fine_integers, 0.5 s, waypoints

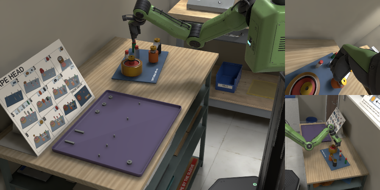R 525 -507 149, 0 0 -100, 19 -98 0, 0, tips 21 44 80, 18 46 124, 6 44 74, -10 40 66. Base. Camera 610 1204 918, -6 -84 -54, -100 8 -2
52464,-50710,14854,31248,2949,4,0,2095,4401,8021,1766,4604,12388,613,4359,7433,-1012,3994,6594,0,0,0

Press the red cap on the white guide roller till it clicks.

51734,-50069,14866,31302,2585,-64,0,2124,4464,8070,1730,4821,12432,596,4338,7439,-1014,3994,6584,1,0,-2
